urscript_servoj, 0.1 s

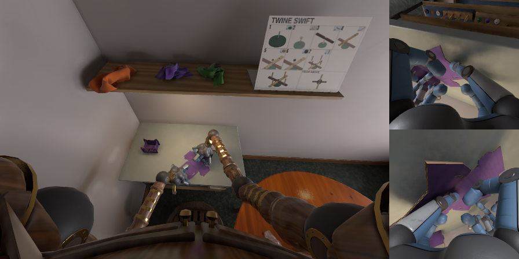R joints -2 17 -18 63 31 -94 -120, 529 -8 813, -36 35 -87, -63 60 50, 10, tips 0 4 176, 35 0 132, 0 34 132, -35 0 132. L joints -19 -28 5 107 20 -53 -37, 410 105 815, 37 -35 -86, -62 60 -50, 14, tips 0 -1 178, 34 0 132, 0 -34 132, -34 0 132. Torso joints 616. Base. Camera 105 5 1850, 58 3 -81, 5 -100 0
servoj([-0.0314, 0.2995, -0.3064, 1.0932, 0.5468, -1.6383, -2.0979]) # right
rq_move(242) # right
set_thumb([0.000, 0.004, 0.176]) # right
set_index([0.035, 0.000, 0.132]) # right
set_middle([0.000, 0.034, 0.132]) # right
set_ring([-0.035, 0.000, 0.132]) # right
servoj([-0.3361, -0.4814, 0.0843, 1.8610, 0.3458, -0.9305, -0.6373]) # left
rq_move(237) # left
set_thumb([0.000, -0.001, 0.178]) # left
set_index([0.034, 0.000, 0.132]) # left
set_middle([0.000, -0.034, 0.132]) # left
set_ring([-0.034, 0.000, 0.132]) # left
set_torso([0.616])
set_base([0.000, 0.000, 0.0000])

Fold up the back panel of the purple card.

servoj([-0.0328, 0.2993, -0.3074, 1.0886, 0.5442, -1.6313, -2.0983]) # right
rq_move(225) # right
set_thumb([0.000, -0.009, 0.183]) # right
set_ring([-0.034, 0.000, 0.133]) # right
servoj([-0.3348, -0.4681, 0.0766, 1.8552, 0.3359, -0.9359, -0.6267]) # left
rq_move(235) # left
set_thumb([0.000, 0.000, 0.179]) # left
set_ring([-0.035, 0.000, 0.132]) # left
